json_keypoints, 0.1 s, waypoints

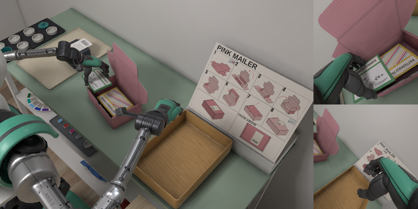R 438 -350 1098, 24 9 -97, 91 33 25, 50, tips 15 14 125, 21 79 125, 4 79 125, -12 80 121, -28 82 109. L 517 121 924, 0 -3 -100, -97 25 -1, 85, tips 14 4 125, 21 -97 127, 4 -95 125, -12 -95 122, -27 -93 108. Base. Camera -80 -791 1947, 49 45 -75, 68 -74 0
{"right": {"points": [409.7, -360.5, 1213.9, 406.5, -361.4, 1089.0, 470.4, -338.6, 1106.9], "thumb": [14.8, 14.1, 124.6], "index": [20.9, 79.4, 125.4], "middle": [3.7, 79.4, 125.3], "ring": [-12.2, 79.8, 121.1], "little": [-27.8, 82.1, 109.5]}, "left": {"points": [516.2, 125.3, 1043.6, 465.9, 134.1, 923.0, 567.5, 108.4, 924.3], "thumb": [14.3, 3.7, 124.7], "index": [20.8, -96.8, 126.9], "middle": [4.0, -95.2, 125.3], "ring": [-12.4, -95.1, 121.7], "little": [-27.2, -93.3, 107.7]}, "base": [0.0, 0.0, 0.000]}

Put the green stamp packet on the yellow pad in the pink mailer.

{"right": {"points": [409.8, -361.3, 1214.2, 406.5, -361.2, 1089.4, 469.8, -338.8, 1107.0], "thumb": [14.8, 14.5, 124.8], "index": [20.9, 78.8, 125.3], "ring": [-12.2, 79.9, 121.2], "little": [-27.9, 82.1, 109.5]}, "left": {"points": [511.1, 37.5, 1044.8, 467.9, 43.7, 924.4, 555.3, 23.3, 925.4], "thumb": [14.3, -15.3, 126.7], "index": [20.8, -91.9, 127.9], "middle": [4.3, -85.5, 124.9], "ring": [-12.5, -90.9, 121.3], "little": [-27.5, -94.8, 106.9]}, "base": [0.2, 0.2, -0.001]}
